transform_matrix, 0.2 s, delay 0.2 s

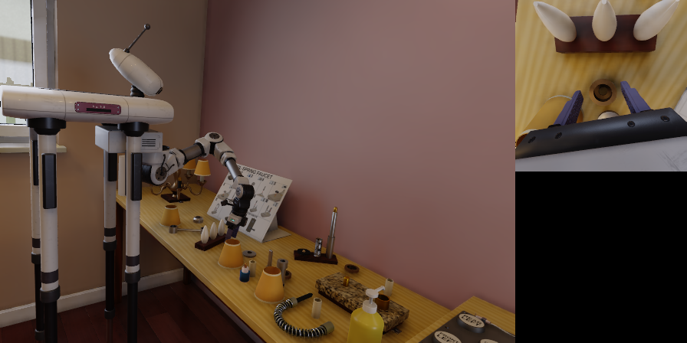R 529 -198 58, -11 18 -98, 83 56 1, 69. Base. Camera -281 -1355 637, 61 77 -19, 79 -61 9
matrix: -0.549 0.828 -0.114 0.529 0.808 0.561 0.182 -0.198 0.214 0.008 -0.977 0.058; gripper: 0.069
base: 0.000 0.000 0.000

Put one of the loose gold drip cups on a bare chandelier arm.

matrix: -0.403 0.915 -0.002 0.531 0.915 0.403 0.027 -0.200 0.026 0.009 -1.000 0.050
